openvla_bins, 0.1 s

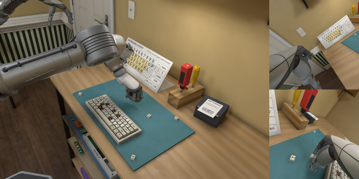R -5 54 1017, 1 82 57, 82 32 -48, 3, tips 17 37 122, 19 66 124, 6 47 78, -11 44 69. L -415 -374 1148, -5 81 58, -80 32 -51, 104, tips 9 10 133, 25 -112 135, 7 -113 135, -11 -113 131. Base. Camera 675, 5 -81 -58

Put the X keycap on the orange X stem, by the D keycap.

117 129 124 128 154 147 0 128 128 128 128 128 128 128 128 128 128 128 128 128 128 128 128 128 128 255 128 128 128 128 128 128 128 128 128 128 128 128 128 128 128
